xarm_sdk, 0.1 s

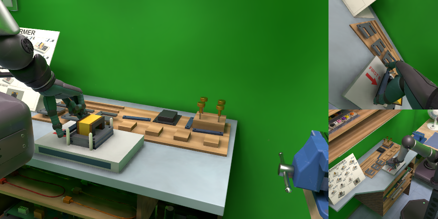R 436 92 61, 1 -29 -96, 100 10 -1, 95, tips 12 2 126, 22 117 119, 4 108 125, -10 40 66, -21 39 59. Base. Camera -103 -341 361, 89 29 -34, 33 -94 6
arm.set_servo_cartesian([436.2, 92.4, 60.7, -179.1, 16.9, 95.8])
arm.set_gripper_position(845)
arm.move_thumb(12.4, 2.1, 125.6)
arm.move_index(22.4, 117.1, 119.1)
arm.move_middle(3.8, 107.9, 125.1)
arm.move_ring(-9.8, 40.4, 65.7)
arm.move_little(-21.4, 39.4, 59.5)
base.move(0.0, 0.0, 0.0)

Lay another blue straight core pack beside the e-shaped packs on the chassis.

arm.set_servo_cartesian([436.6, 85.6, 55.2, -179.1, 16.8, 95.9])
arm.set_gripper_position(711)
arm.move_thumb(11.9, 15.4, 126.4)
arm.move_index(22.5, 118.8, 118.0)
arm.move_middle(3.9, 95.0, 126.0)
arm.move_little(-21.2, 39.4, 59.6)
base.move(0.2, 0.0, 0.0)
